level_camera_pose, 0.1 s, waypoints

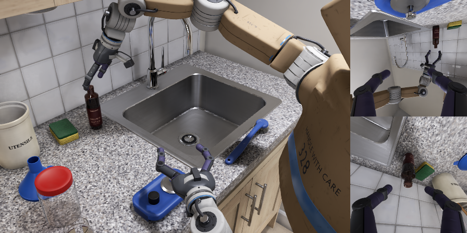R -250 477 890, -45 88 14, -30 -1 -95, 69, tips 0 -43 146, 0 42 146. L 17 507 592, -22 2 97, -97 -6 -22, 79, tips 0 48 146, 0 -48 147. Camera 832, 0 57 82, 100 -1 0
R438619473455588514470499405069t500500500i500500500 L504627398478502597403494478079t500500500i500500500

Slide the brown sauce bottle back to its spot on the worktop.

R454608467455588514470500405070i500501500 L504627398478502597403493478080
